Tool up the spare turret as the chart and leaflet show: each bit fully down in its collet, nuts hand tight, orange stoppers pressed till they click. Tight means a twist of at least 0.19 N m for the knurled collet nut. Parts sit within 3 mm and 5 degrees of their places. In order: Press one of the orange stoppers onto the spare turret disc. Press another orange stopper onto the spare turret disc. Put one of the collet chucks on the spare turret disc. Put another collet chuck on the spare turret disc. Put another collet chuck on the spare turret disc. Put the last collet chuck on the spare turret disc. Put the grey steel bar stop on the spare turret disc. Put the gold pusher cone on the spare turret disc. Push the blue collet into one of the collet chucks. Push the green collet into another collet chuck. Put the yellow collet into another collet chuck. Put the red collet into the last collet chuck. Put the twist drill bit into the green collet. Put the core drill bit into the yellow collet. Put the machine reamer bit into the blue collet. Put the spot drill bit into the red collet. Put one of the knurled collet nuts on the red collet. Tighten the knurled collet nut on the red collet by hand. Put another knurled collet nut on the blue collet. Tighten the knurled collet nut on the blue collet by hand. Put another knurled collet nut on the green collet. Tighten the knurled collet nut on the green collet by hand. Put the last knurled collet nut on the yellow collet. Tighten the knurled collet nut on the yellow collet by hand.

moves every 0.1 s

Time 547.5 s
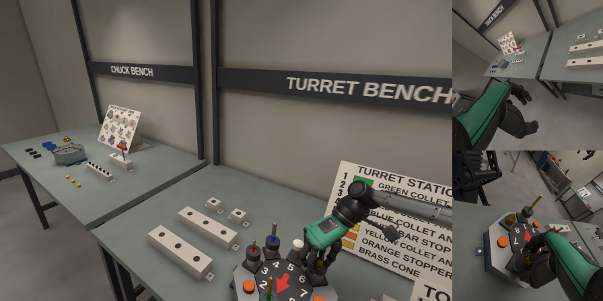C523 R562627354502600499401502488033t514522624i525570625m505569625r490540561l479539555e605552288 L384561322499600499516499401044t515483625i524424625m506424625r490459566l478461559e372544221 E492522

R503500502501551500500r500500497l500500498
R503500502502551501500
R503500502502546500500r500501497l500501498
R504500502501540500500
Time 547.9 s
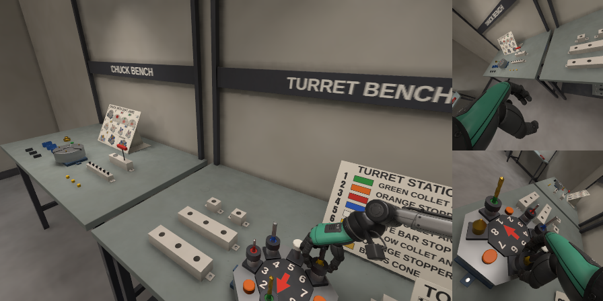C523 R562627354501600498415502553033t515522624i525570625m505569625r490540558l479540553e616548275 L384561322499600499516499401044t515483625i524424625m506424625r490459566l478461559e372545221 E492522

R504500502501537500500e509489487
R503500501501535500500m500483493r500501498l500501499e507491489
R503500501501534500500
R503500500501533499500
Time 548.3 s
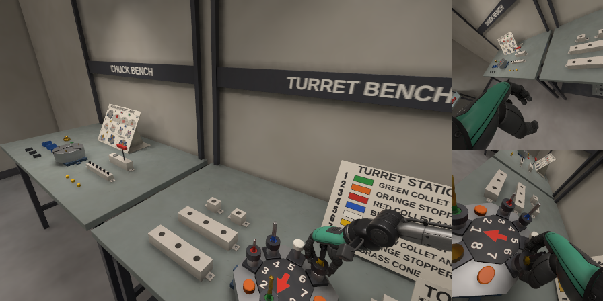C523 R562627354500600498446501584033t516522624i525570625m505569625r490541557l478541552e619545270 L384561321499600499516499401044t515483625i524424625m506424625r490459566l478461559e372545221 E492522

R503500500501535499500t501535488r499501499l500501499
R503500501501536499500
R503500501501530499500
R503499501501523499500
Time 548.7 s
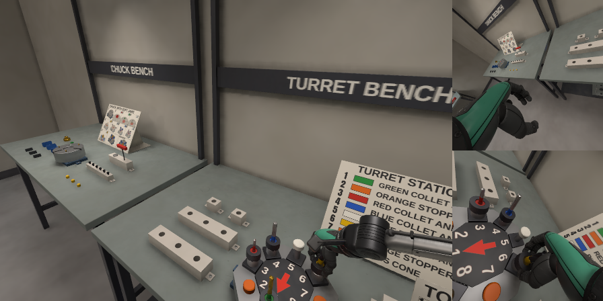C523 R563627354499600499494501600033t516522624i525570625m505569625r490542556l478542551e619546271 L384561322499600499516499401044t515483625i524424625m506424625r490459566l478461559e372545221 E492522

R503499501501519499500
R503499501501518499500
R503499501500518499500
R503499501500519500500
